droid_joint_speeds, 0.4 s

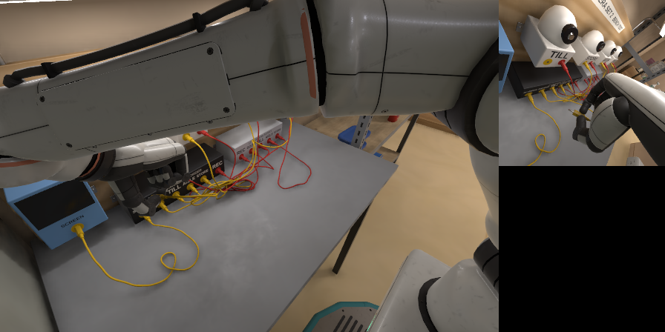R joints -42 33 71 -76 112 68, 603 289 986, -6 -14 -99, 51 -86 9, 0, tips 25 52 154, 26 78 156, 9 64 89, -15 62 79, -31 60 72. Torso joints 438. Base. Camera 240 401 1344, 55 -55 -63, -71 -71 0

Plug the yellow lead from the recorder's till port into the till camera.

[-0.04, 0.16, -0.14, -0.24, 0.05, 0.69, 1.00, 0.000, 0.000, 0.000, 0.000, 0.000, 0.000, 0.000, 0.000, 0.000, 0.000, 0.000, 0.000, 0.000, 0.000, 0.000, 0.000, 0.000, 0.000, 0.000]
